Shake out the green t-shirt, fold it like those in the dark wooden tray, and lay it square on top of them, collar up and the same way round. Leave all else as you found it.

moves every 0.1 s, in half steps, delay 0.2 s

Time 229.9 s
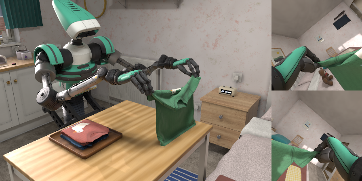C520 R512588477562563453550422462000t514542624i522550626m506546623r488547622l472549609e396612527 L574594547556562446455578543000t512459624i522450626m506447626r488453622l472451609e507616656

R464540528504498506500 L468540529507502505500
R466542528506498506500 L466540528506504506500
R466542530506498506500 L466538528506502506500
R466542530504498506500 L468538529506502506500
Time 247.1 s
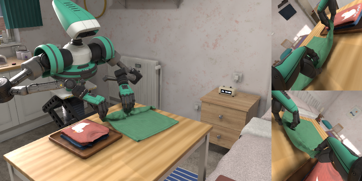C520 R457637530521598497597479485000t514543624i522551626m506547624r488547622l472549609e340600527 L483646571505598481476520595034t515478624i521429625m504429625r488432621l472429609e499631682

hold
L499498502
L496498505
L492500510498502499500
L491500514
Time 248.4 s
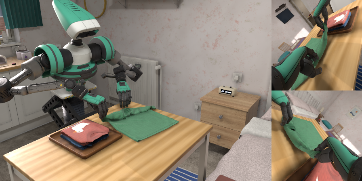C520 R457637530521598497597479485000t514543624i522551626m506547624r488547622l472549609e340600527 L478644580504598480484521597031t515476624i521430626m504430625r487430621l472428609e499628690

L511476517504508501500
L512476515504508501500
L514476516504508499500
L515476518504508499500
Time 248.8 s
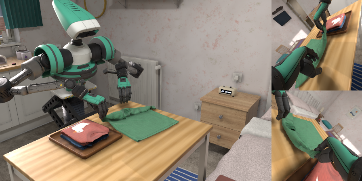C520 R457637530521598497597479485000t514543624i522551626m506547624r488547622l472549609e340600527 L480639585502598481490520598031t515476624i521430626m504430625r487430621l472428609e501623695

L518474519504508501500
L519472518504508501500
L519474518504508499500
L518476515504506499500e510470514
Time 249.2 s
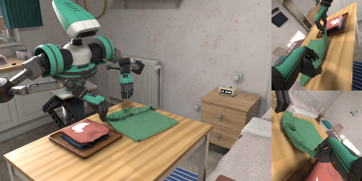C520 R457637530521598497597479485000t514543624i522551626m506547624r488547622l472549609e340600527 L483634588501599483495517598031t515476624i521430626m504430625r487430621l472428609e504618698

L514480514502506501500e508474513
L513482511502504501500e505480510
L511488510502504501500
L511488506
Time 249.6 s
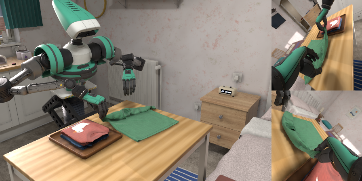C520 R457637530521598497597479485000t514543624i522551626m506547624r488547622l472549609e340600527 L486629591500599485500515599031t515476624i521430626m504430625r487430621l472428609e506612701

L505494504502502501500
hold
hold
hold
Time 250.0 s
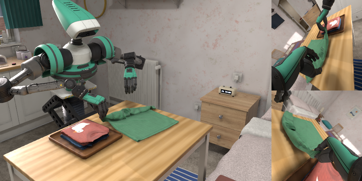C520 R457637530521598497597479485000t514543624i522551626m506547624r488547622l472549609e340600527 L488627593500599486501514599031t515476624i521430626m504430625r487430621l472428609e506610702

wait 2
L500502494500502500500t500505500i500495500m500495500r500495500l500495500
L499502485503504499500t500508500i500492500m500492500r500492500l500492500
L501504475503506499500m500493500
L502506467504506499500
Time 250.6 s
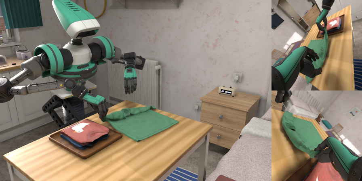C520 R457637530521598497597479485000t514543624i522551626m506547624r488547622l472549609e340600527 L488628592499599487502513599036t515478624i521428626m504427625r487427622l472425609e506610701

L500508458504508499500
L499510451504510499500
L500510447504512499500
L500510447507512498500
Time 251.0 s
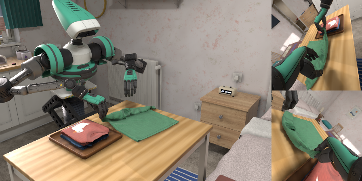C520 R457637530521598497597479485000t514543624i522551626m506547624r488547622l472549609e340600527 L488629584499599490508510599047t515484624i521422626m504422625r487422621l472420609e508614692

L498510446507512498500
L498510446504512499500
L500510447504512499500
L499508449504512499500
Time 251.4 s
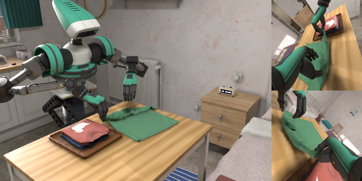C520 R457637530521598497597479485000t514543624i522551626m506547624r488547622l472549609e340600527 L488632573500600495516505599047t515484624i521422626m504422625r487422621l472420609e509617677

L499508455504510499500
L499508461504508499500
L500506470503506499500
L499502480501506498500
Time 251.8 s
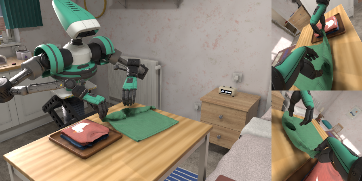C520 R457637530521598497597479485000t514543624i522551626m506547624r488547622l472549609e340600527 L488634563500600499524501597047t515484624i521422626m504422625r487422621l472420609e509617665

L499500491500502500500
hold
L500500500500500500500
hold
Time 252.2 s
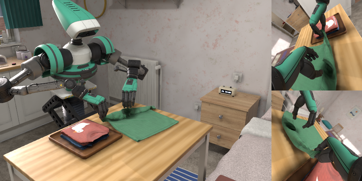C520 R457637530521598497597479485000t514543624i522551626m506547624r488547622l472549609e340600527 L488634560500600500527500596047t515484624i521422626m504422625r487422621l472420609e508617660

hold
Rt507538477i496475487m499491495
Rt505524487i498487493m499499498r499507501l498507501
Rt502497498i499509500m500516502r499521502l498517502
Rt501474501i500525500m499525502r498531501l499524501
Rt502468502i498525499m499528503r500520499l502523499
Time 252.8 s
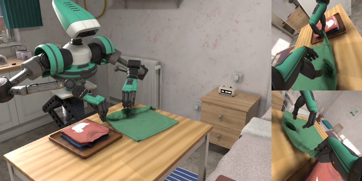C520 R457637530521598497597479485000t514544623i523552626m505549623r487551622l471553610e340600527 L488634560500600500527500596047t515484624i521422626m504422625r487422621l472420609e508617660

Ri499520499m499518501r501509498
Rt500490500i499507499r502504498l502508499
Rm500502499
Rr500503500
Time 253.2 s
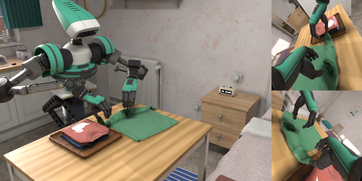C520 R457637530521598497597479485048t515515625i521578625m504577626r487575622l472578609e340600527 L488635560500600500527500596047t515484624i521422626m504422625r487422621l472420609e508617660

Rt500501500
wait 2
R499500502
R501500504 L501500503500498500500
R502498505501500503500 L503500503
R505496508501500504500 L504500506502494501500
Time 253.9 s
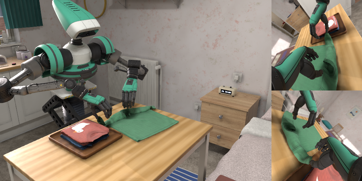C520 R457637530521598497597479485048t515516624i521578625m504578625r487578622l473581609e340600527 L488635560500600500527500596047t515484624i521422626m504422625r487422621l472420609e508617660

R507496511501500504500 L506500506502492501500
R509496512501500504500 L507502509503492499500
R509494512502500507500 L509502512503490499500
R510492512501498509500 L508502513504488499500
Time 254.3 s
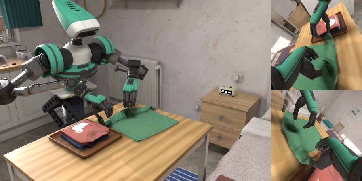C520 R458637532518598497597482485048t515516624i521578625m504578625r487578622l473580609e342602527 L489635561500600501523499597047t515484624i521422626m504422625r487422621l472420609e508617661

R510492512501498509500 L510502514504486501500
R512490513501498509500 L512502515504486499500
R510488512500498511500 L514502516504486499500
R510488512500498511500 L512500515504486499500
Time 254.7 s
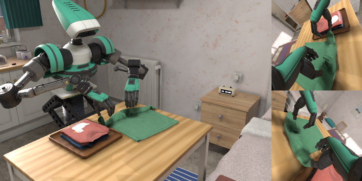C520 R460636535512599498598488486048t515516624i521578625m504578625r487578622l473580609e347607526 L491635564500600504514496599047t515484624i521422626m504422625r487422621l472420609e509617663

R510490512501498509500 L512502515504484501500
R510492512503498510500 L512502515503484499500
R512494513502498511500 L512502515504486499500
R514496514500498511500 L512502515504486499500
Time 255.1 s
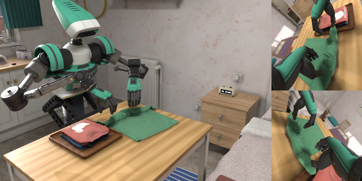C520 R462633537505600499599495487048t515516624i521578625m504578625r487578622l473580609e355610525 L493636567499600506504494600047t515484624i521422626m504422625r487422621l472420609e509616665

R515498516501498509500 L512502515504486499500
R517500517501498509500 L512502515504486499500
R517504517501498509500 L512502515504486499500
R519506518501498509500 L512502515504486499500
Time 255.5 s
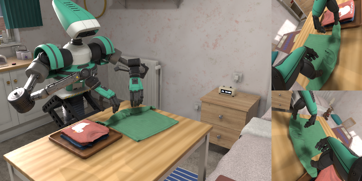C520 R465633540498600500599502488047t515516624i521578625m504578625r487578622l473580609e363612524 L496636570499600509494491599047t515484624i521422626m504422625r487422621l472420609e509616668

R520508520501500509500 L510502514504486501500
R520508520499500508500 L510502514502486501500
R517510519500498506500 L509502512503488499500
R514508514500498506500 L509502512503490499500
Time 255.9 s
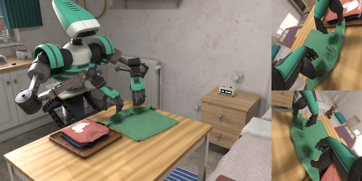C520 R469634544491600501599509489047t515516624i521578625m504578625r487578622l473580609e372614524 L498637573497599512484488598047t515484624i521422626m504422625r487422621l472420609e510616670

R512508513501500504500 L505500508503492499500
R509506510501500503500 L504500506502494501500
R506504506501500503500 L503500503502496501500
R503500503 L501500503
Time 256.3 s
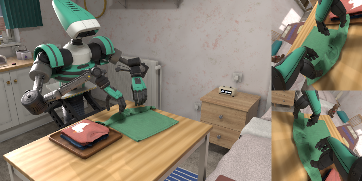C520 R471636547487599501599513490047t515516624i521578625m504578625r487578622l473580609e378615525 L500637575497599513477487596047t515484624i521422626m504422625r487422621l472420609e510616671

hold
R500500500
hold
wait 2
R498500499500502500500t500505500i500495500m500495500r500495500l500496500 L503502499t500495500i500506500m500505500r500505500l500505500
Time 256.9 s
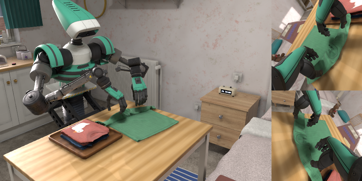C520 R472637547486599501599514490047t515516624i521578625m504578625r487578622l473580609e379616525 L500637576497599514476486596047t515484624i521422626m504422625r487422621l472420609e510616671

R496502499500504500500 L503506497500498500500
R494506498500506500500t500505500 L506510496500496500500t500495500i500503500m500501500
R494508498500508500500t500505499m500499500l500498500 L506514494500494500500t501483497i500508498m500504499
R492512497500510500500t501514497i500494499m500497499 L509518493500494500500t500499500i500500499m500501500
R492518497500512500500t500502500i500499500m500499500 L509520493500494500500i500499500
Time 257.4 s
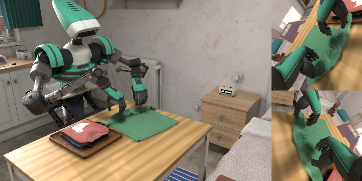C520 R472637547486599502598514487039t515520624i521573625m504573625r487574622l473577609e379616525 L501639575496599514474486596038t515480624i521427626m504426625r487426622l472424609e510616671

R494522498500512500500t500496501 L506522494500492500500
R496524499500512500500 L503524497500492500500
R496526499500512500500 L503524499
R498528499500510500500 L502524501500498500500
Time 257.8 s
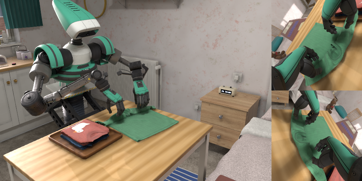C520 R470641547486599503597514480032t515525624i521571625m504572625r487574622l473576609e376617526 L502643574496599514470486594035t515477624i521428625m504427625r487427622l472425609e509618671

R500528500 L500522500500498500500
R500524500 L500518500
R499520502 L500512500
R500516500 L500508500
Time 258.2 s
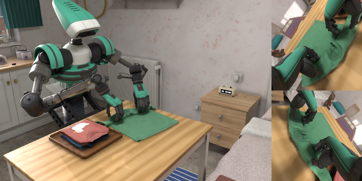C520 R470646546487599504595514473036t515521625i521572625m504572625r487574622l473576609e375619527 L503648573495599514468486593036t515478624i521427625m504427625r487427622l472425609e508619672

L500504500
hold
hold
hold
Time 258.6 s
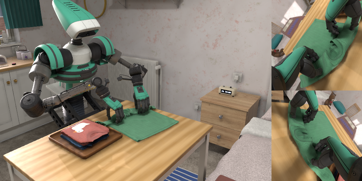C520 R470650546487599504595514473036t515521625i521572625m504572625r487574622l473576609e374620528 L503650573495599513467486593036t515478624i521427625m504427625r487427622l472425609e507620672

Rt500503500i500499500m500497500r500497500l500499500 Lt500497500i500503500m500503500r500503500l500503500
Rt500505500i500497500m500495500r500495500l500496500 Lt500495500i500505500m500505500r500505500l500506500
Rt500505500r500495500 Li500505500m500505500r500505500
Rt500505500i500496500m500495500r500495500l500496500 Lt500496500i500506500m500505500r500505500l500505500
Rt500505500m500495500r500495500l500496500 Lt500496500i500506500m500505500r500505500l500505500
Rt500505500i500497500m500495500r500495500l500495500 Lt500496500i500506500m500505500r500505500l500505500
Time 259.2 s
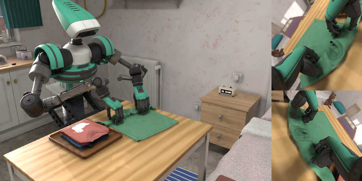C520 R470650546487599504595514473028t515525625i521569625m504567625r487569622l473572609e374620528 L503650573495599513467486593027t515474624i521432626m504432625r487431622l472430609e507620672

Rt499505500i500497501m500495500r500495500l500495500 Lt500496500i500506500m500505500r500505500l500505500
Rt499504500i500497501m500495500r500494500l500495500 Lt500496500i500506500m500505500r500505500l500505500
Rt500505500i500496500m500495500r500494500l500494500 Lt500496500i500506500m500505500r500505500l500505500
Rt500505500i500493500m500495500r500494500l500494500 Lt500496500i500506500m500505500r500505500l500505500
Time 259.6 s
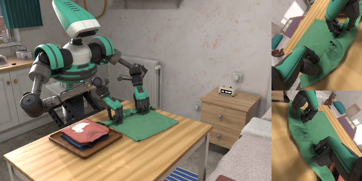C520 R470650546487599504595514473018t515531625i521566626m504561625r487563622l473567610e374620528 L503650573495599513467486593015t515469624i521439626m504438625r487438622l472436609e507620672

Rt500505500m500495500r500494500l500494500 Lt500496500i500506500m500505500r500505500l500505500
Rt500505500i500494500m500495500r500494500l500494500 Lt500495500i500506500m500505500r500505500l500505500
Rt500505500i500493500m500495500r500494500l500494500 Lt500495500i500507499m500505500r500505500l501505500
Rt500506500i500493500m500495500r500494500l500494500 Lt500495500i500506498m500505500r500505500l501505500
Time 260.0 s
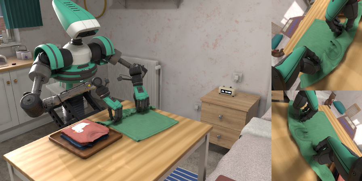C520 R470650546487599504595514473006t515536625i521559626m504555625r487555622l472559610e374620528 L503650573495599513467486593004t515465624i521446626m504444626r487444622l472442609e507620672

Rt500507499i500493499m500494499r500495500l500494500 Lt500494500m500506500r500505500l500505500
Rt500509499i500491498m500494499l500494499 Lt500493500m500506500r500505500l500505500
Rt501513496m500496498 Lt501489497i499505498m500503498r500504500
Rt503530487i498483493m501491495 Lt503473488i498515494m501507495
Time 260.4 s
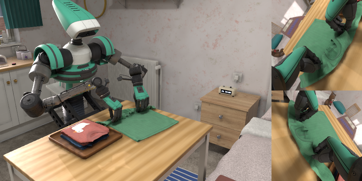C520 R470650546487599504595514473001t515538626i521554627m504552626r487548622l472552610e374620528 L503650573495599513467486593000t515462626i522449626m504450626r487450622l472449609e507620672

Rt505544476i497475488m501487492 Lt506459477i497523489m501512493
Rt506547472i497473486m501486492 Lt507456473i496526487m501514492
Rt506546473 Lt506458474
Rm497485492 Lt507460475
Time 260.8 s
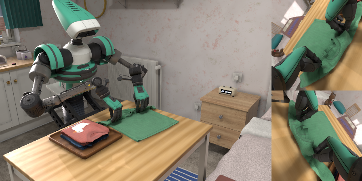C520 R470650546487599504595514473000t516540626i521553626m507552626r487547622l472549609e374620528 L503650573495599513467486593000t515458624i523450626m507450626r487453622l472451609e507620672

hold
hold
hold
hold
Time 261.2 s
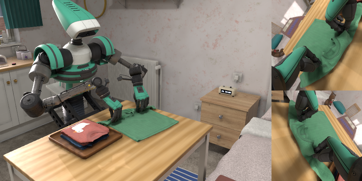C520 R470650546487599504595514473000t515541625i522554627m504551626r487547622l472549609e374620528 L503650573495599513467486593000t513456624i522451625m505449626r487453622l472451609e507620672

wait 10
R500494500499500497500 L499494502498500499500
R499488502 L499488504496500499500
R497480501498500495500 L499480508494498498500
R499472502498500493500 L498474510492496497500
R499464502497500490500 L498466510491496495500
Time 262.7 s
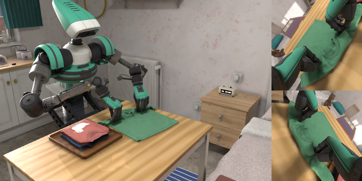C520 R470649546488599503596513473000t515541625i522554627m504550626r487547622l472549609e374620528 L503649574496599512467487594000t513456624i522451625m505449626r487453622l472451609e508620673

R500460500498500489500 L500462511489496494500
R500458500498500489500 L502458511489496496500
R502458501498500489500 L500458511489496496500e510486520
R502458501496498488500e493486491 L500458511489496496500
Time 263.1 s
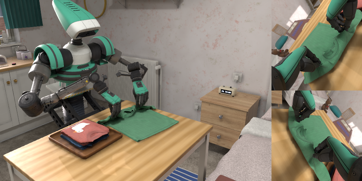C520 R470642547494600501596506473000t515541625i522554627m504550626r487547622l472549609e372619527 L503643575498600506464494593000t513456624i522451625m505449626r487453622l472451609e508619676

R503458499496498488500e493484491 L503460510489498496500
R503462497498498489500 L503464510489498496500
R503470497499500491500 L501470509491498495500
R503478499498500493500 L500478506495496496500
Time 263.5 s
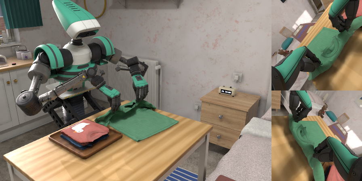C520 R471634546503600499597497474000t515541625i522554627m504550626r487547622l472549609e371616525 L503634577501600497462503593000t513456624i521452625m505449626r487453622l472451609e510616680

R503482499498500495500 L501484503496498499500
hold
L500496500
hold
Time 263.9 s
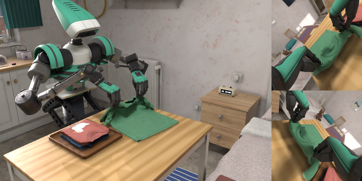C520 R472629546508600498596492474000t515541625i522554627m504551626r487547622l472549609e371615525 L504629578503600493461508592000t513456624i521452625m505449626r487453622l472451609e510615682

hold
hold
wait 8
R500490500499500497500 L501492503498498499500
R500482500499500496500 L501482503496498499500
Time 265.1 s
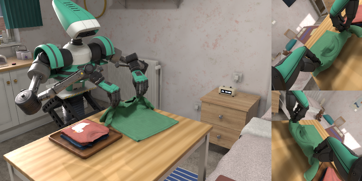C520 R472628546508600498596492474000t515541625i522554627m504551626r487547622l472549609e371615525 L504629578503600492461508592000t513456624i521452625m505449626r487453622l472451609e510615682

R502472501498502493500 L502472505495498496500
R503464499498504493500 L503464503493498495500
R505454498497504490500 L507454505491496495500
R508446495497504490500 L509446503489494496500
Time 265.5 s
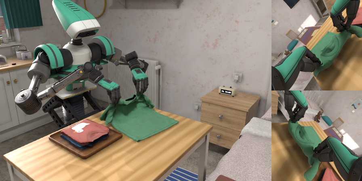C520 R472624546512599497596488474000t515541625i522554627m504551626r487547622l472549609e371614524 L504625579505599490460511591000t513456624i521452625m505449626r487453622l472451609e510614682

R511438493496506488500 L513438500488494493500
R514432490495506485500 L517434500486494493500
R517432489495506483500 L518432498486494493500
R517434487495506483500 L520434497486494493500
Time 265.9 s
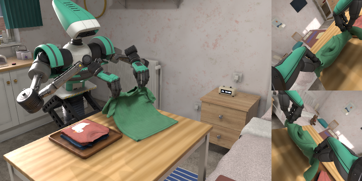C520 R475613544519598494593480471000t515541625i522554627m504551626r487547622l472549609e374612523 L507613578510598482457520588000t513456624i521452625m505449626r487453622l472451609e512611682

R520436486495508483500 L522438493484494492500
R521440484493506483500 L524440492484492492500
R523442483493506483500 L527442491484494492500
R526442480493504485500 L530442488484496490500
